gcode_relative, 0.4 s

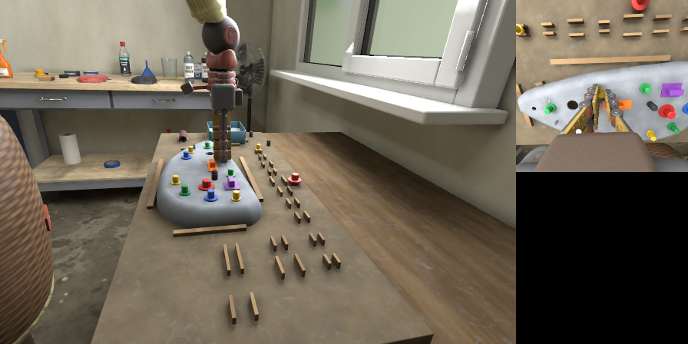R 582 24 78, 2 0 -100, -39 -92 -1, 10. Base. Camera 236 -586 326, 56 73 -39, 81 -59 5

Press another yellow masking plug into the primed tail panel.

G91 G1 X6.8 Y0.2 Z17.0 A0.2 B0.1 C0.1 S22.8
